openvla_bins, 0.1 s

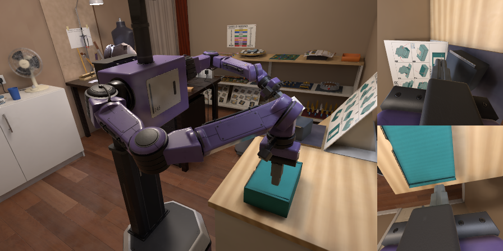R 252 155 656, 8 90 43, 84 17 -52, 0. L 438 -96 1016, 60 74 -30, -33 57 75, 0. Base. Camera 573, -7 -89 -44

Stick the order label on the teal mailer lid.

128 128 128 128 128 128 0 128 128 128 128 128 128 0 128 128 128
